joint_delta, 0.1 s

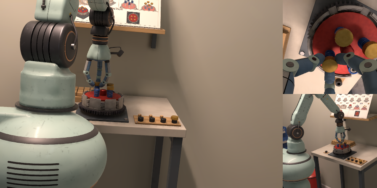R joints 18 20 119 2 36 167, 395 -129 115, 0 0 -100, -99 11 0, 20, tips 0 -18 147, 16 9 147, -16 9 146. Torso joints 311. Base. Camera -1035 -135 431, 97 -11 -24, -9 -99 9

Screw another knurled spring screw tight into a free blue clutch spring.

R501491498500511350502t500498500i502501500m498501500 B500500500
